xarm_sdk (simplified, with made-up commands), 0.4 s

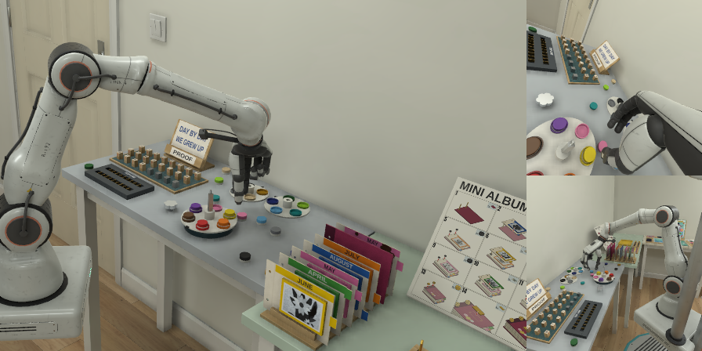R 580 221 884, 1 -1 -100, 21 98 -1, 42, tips 22 35 177, 34 98 178, 9 98 178, -14 57 94, -30 56 84. Base. Camera 333 -1245 1595, 19 90 -40, 98 -17 8
arm.set_servo_cartesian([580.3, 221.0, 884.1, -179.5, 0.6, 167.7])
arm.set_gripper_position(262)
arm.move_thumb(21.5, 34.5, 176.8)
arm.move_index(34.1, 97.6, 178.3)
arm.move_middle(9.4, 98.0, 178.0)
arm.move_ring(-13.7, 57.1, 93.9)
arm.move_little(-30.4, 55.8, 84.3)
base.move(0.0, 0.0, 0.0)

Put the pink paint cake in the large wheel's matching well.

arm.set_servo_cartesian([591.1, 218.4, 843.8, -179.9, 0.5, 175.0])
arm.set_gripper_position(259)
arm.move_thumb(21.6, 34.6, 176.9)
arm.move_index(34.1, 97.7, 178.3)
arm.move_middle(9.4, 98.1, 178.0)
arm.move_ring(-13.7, 57.1, 94.0)
arm.move_little(-30.1, 55.8, 84.3)
